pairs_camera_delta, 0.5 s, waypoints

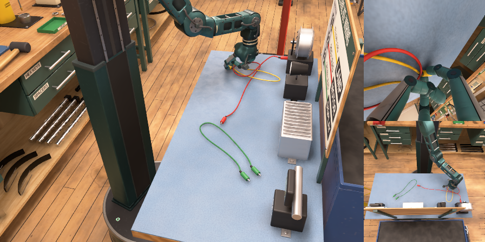R 212 -233 1469, -42 44 79, -71 -70 2, 21, tips 0 29 104, 12 7 149, -12 7 149. Base. Camera 779, -6 -77 -64

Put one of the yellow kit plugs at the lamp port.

position x=-37 y=+45 z=-87 rotation rx=+1.1 ry=+13.4 rz=+11.1 grip=-15 thumb thumb_x=+0 thumb_y=+0 thumb_z=+0 index index_x=-13 index_y=-8 index_z=-8 middle middle_x=+14 middle_y=-8 middle_z=-9 | base forward=+0 left=+0 turn_left=+0.0
